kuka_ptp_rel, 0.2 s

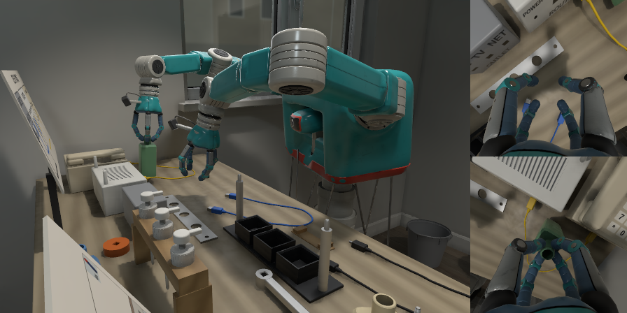R joints 112 27 -97 50 119 -76 130, 619 -66 147, 11 12 -99, 5 -99 -11, 16, tips 0 -16 123, 14 0 123, 0 13 123, -15 0 123. L joints 103 54 -90 111 -93 67 17, 490 130 89, 27 -9 -96, 42 -88 20, 45, tips 0 29 123, 30 0 123, 0 -29 123, -29 0 123. Torso joints 300. Base. Camera 551 941 351, -20 -94 -27, -98 21 -1

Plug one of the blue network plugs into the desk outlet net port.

R: PTP_REL {A1 0.08, A2 -2.33, A3 0.86, A4 -1.23, A5 -0.24, A6 -0.74, A7 -1.21}
R: GRIP(0.6)
R: SET_middle({middle_x 0.0, middle_y -1.0, middle_z 0.0})
L: PTP_REL {A1 -3.10, A2 8.25, A3 0.06, A4 6.79, A5 1.09, A6 -2.00, A7 -12.12}
L: GRIP(45.7)
